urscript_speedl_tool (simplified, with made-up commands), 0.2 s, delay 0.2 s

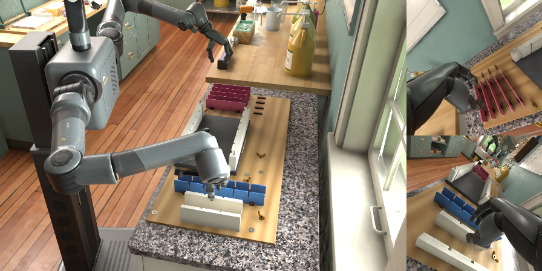R 34 779 884, 1 100 8, 23 -8 97, 29, tips 17 24 123, 26 70 124, 6 70 125, -13 41 67. L 71 659 1608, 0 100 0, -99 0 11, 39, tips 17 -19 123, 26 -74 125, 6 -74 124, -15 -74 121. Base. Camera 874, 0 55 84, 100 0 0

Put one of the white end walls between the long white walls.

right: speedl(in_tool([0.000, -0.004, 0.074, 0.00, 0.00, 0.00]), a=5)
right: rq_move(177)
right: set_thumb([0.000, 0.000, 0.000])
right: set_index([0.000, 0.000, 0.000])
right: set_middle([0.000, 0.000, 0.000])
right: set_ring([0.000, 0.000, 0.000])
left: speedl(in_tool([0.000, 0.000, 0.000, 0.00, 0.00, 0.00]), a=5)
left: rq_move(152)
left: set_thumb([0.000, 0.000, 0.000])
left: set_index([0.000, 0.000, 0.000])
left: set_middle([0.000, 0.000, 0.000])
left: set_ring([0.000, 0.000, 0.000])
set_base([0.000, 0.000, 0.00])
